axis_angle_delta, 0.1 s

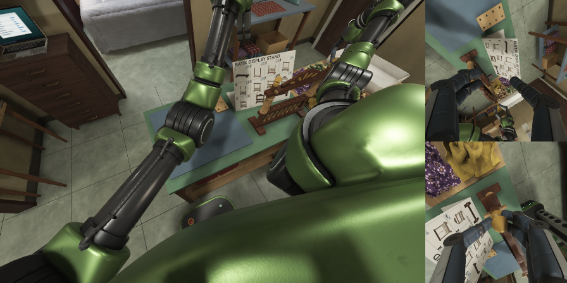R 442 -851 349, -11 9 -99, -92 37 14, 12, tips 0 -13 143, 12 17 147, -12 16 147. L 567 -385 522, 20 -36 -91, 80 -48 37, 48, tips 0 33 146, 12 -32 147, -12 -32 146. Base. Head -26 61. Camera 93 -33 763, 43 -21 -88, -43 -90 0

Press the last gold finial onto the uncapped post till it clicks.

right position: -0.1 0.0 -0.2; rotation: 1.00 -0.01 -0.09 0.3; gripper: 2.1; thumb: 0.0 -0.6 0.0; index: 0.0 0.6 0.0; middle: 0.0 0.7 -0.1
left position: 0.0 0.0 0.0; gripper: 4.8; thumb: 0.0 0.0 -0.1; index: 0.0 0.0 0.0; middle: 0.0 0.0 0.0
base: 0.0 0.0 0.0
head: 0.1 0.0
